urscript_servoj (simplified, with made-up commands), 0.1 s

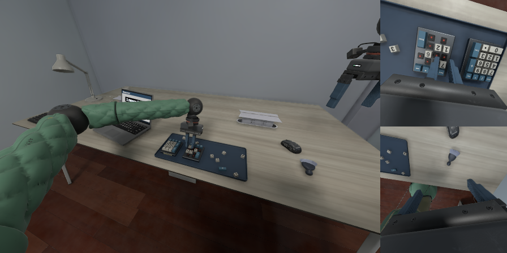R joints 19 113 3 120 120 -98 29, 491 -531 1091, 0 0 -100, 0 -100 0, 110. L joints 91 23 -92 100 104 -98 -126, 678 -40 792, -27 12 -96, 41 91 0, 23. Torso joints 457. Camera 149 -10 1239, 85 -5 -53, -6 -100 0
right: servoj([0.3263, 1.9686, 0.0597, 2.1005, 2.1015, -1.7033, 0.5113])
right: rq_move(0)
left: servoj([1.5875, 0.3973, -1.6096, 1.7517, 1.8150, -1.7073, -2.1966])
left: rq_move(203)
set_torso([0.457])

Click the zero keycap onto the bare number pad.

right: servoj([0.3280, 1.9676, 0.0580, 2.1016, 2.1007, -1.7034, 0.5117])
left: servoj([1.5909, 0.3971, -1.6059, 1.7482, 1.8170, -1.7107, -2.1985])
left: rq_move(189)
